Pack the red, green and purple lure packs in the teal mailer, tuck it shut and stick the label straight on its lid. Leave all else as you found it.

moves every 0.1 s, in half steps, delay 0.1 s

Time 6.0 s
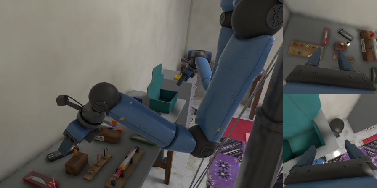C523 R571604562467589532560493580094e601586473 L448594359447582521535499594054e550584363

B514511502
B508506501
hold
hold
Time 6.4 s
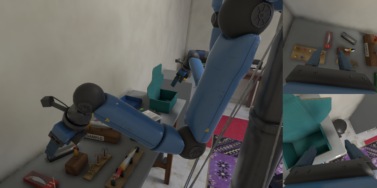C523 R567606562467589532560494580094e596586471 L444594359447582520535500594054e545584361

hold
hold
hold
hold
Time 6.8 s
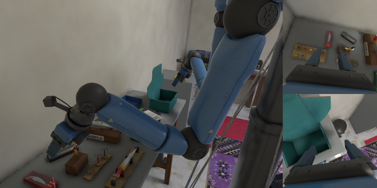C523 R567605562467589532560494580094e596586471 L445594359447582520535500594054e545584360

hold
hold
hold
hold
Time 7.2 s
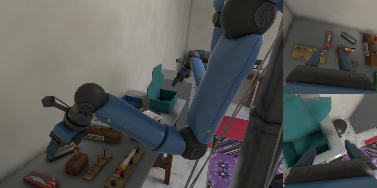C523 R567605562466589532560494580094e596586471 L445593359446582520535500594054e545584360

L478524508
L452550514
L434568518
L427578522
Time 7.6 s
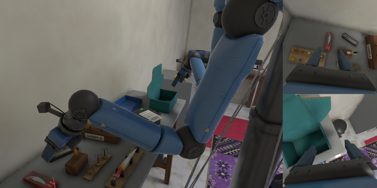C523 R567605562467589532560494580094e596586471 L436603362447582520535500594054e541583361

L436570520
L450554515
L472530507
hold
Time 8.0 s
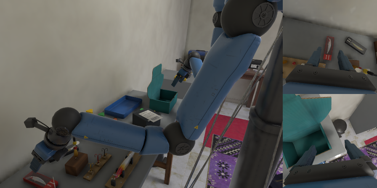C523 R567605562467589532560494580094e596586471 L425615365447582520535500594054e535581361

hold
hold
L500500500501500502500
hold
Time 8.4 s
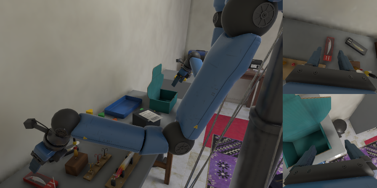C523 R567605562467589532560494580094e596586471 L425615365446582520535500594054e535581361

L494514502
L487536506
L481556508
L479564510
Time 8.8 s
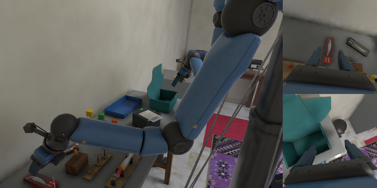C523 R567605562466589532560494580094e596586471 L423622366446582520535500594054e533580361

L478560508
L482552507
L487542506
L488534505
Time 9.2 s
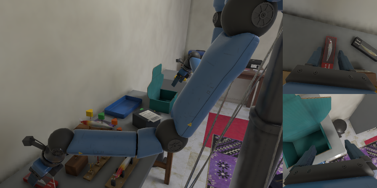C523 R567605562467589532560494580094e596586471 L418635368446582520535500594054e529579362

L493524504
hold
L500500500
L502500499500500500483
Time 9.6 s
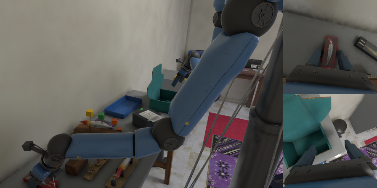C523 R567605562467589532560494580094e596586471 L417638368446582520535500594054e528578362

L502500499
hold
hold
hold
hold
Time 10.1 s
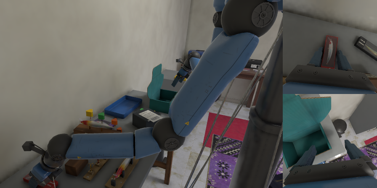C523 R567605562467589532560494580094e596586471 L417638368446582520535500594039e528578362

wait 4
L500496497
hold
L502498499
hold
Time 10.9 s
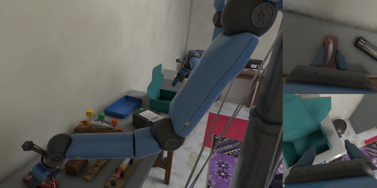C523 R567605562467589532560494580094e596586471 L418637368446582520535500594039e528578362

hold
L506472498
L512444495
L524422491
L535408489501502502500
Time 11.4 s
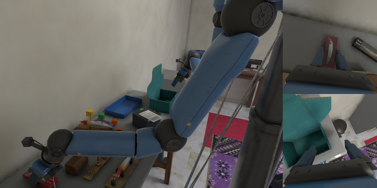C523 R567605562467589532560494580094e596586471 L420627367446582520535500594039e532580362

L536398493504514505500
L534398500506526508500
L531410506509536511500
L529426510512546511500
